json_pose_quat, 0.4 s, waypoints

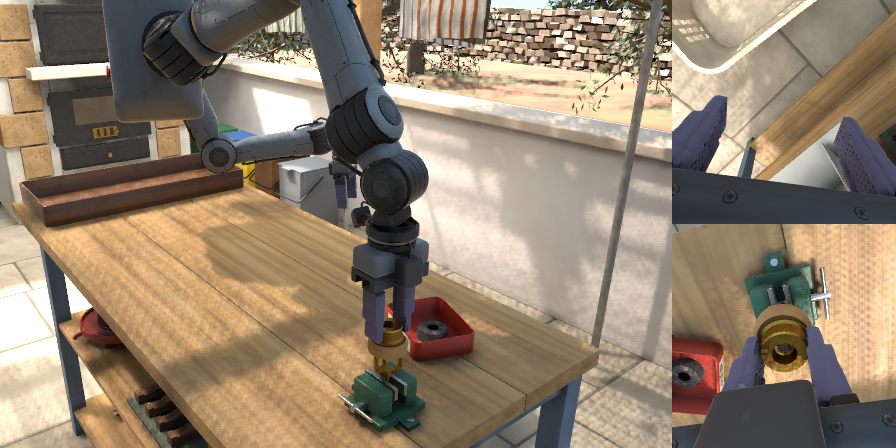R 251 -760 935, 0 0 -100, -95 -31 0, 39. L 525 210 778, 7 -6 -100, -58 -82 1, 94. Camera -47 -1444 1370, 29 89 -36, 95 -31 1
{"right": {"position": [0.251, -0.760, 0.935], "rotation": [0.001, 0.809, -0.588, -0.002], "gripper": 0.039}, "left": {"position": [0.525, 0.210, 0.778], "rotation": [0.018, 0.953, -0.301, 0.041], "gripper": 0.094}}

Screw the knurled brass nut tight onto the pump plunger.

{"right": {"rotation": [0.001, 0.666, -0.746, -0.002], "gripper": 0.029}}
